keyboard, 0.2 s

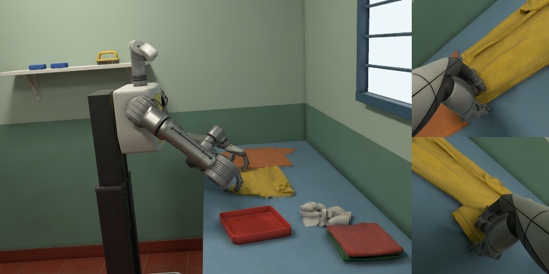R 71 664 1809, 0 100 0, 100 0 0, 32, tips 15 26 134, 25 74 136, 7 74 135, -12 75 131. L 133 665 2093, 1 100 0, -100 1 -1, 27, tips 15 -30 134, 25 -73 135, 7 -74 135, -11 -72 131. Base. Camera 1482, -2 22 98, 100 7 0

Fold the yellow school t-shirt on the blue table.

R> d1 x3 index 0 -1 0 middle 0 0 -1 ring 0 -2 0 L> d3 r1 s1 x3 thumb 0 3 1 index 0 1 1 middle 0 3 0
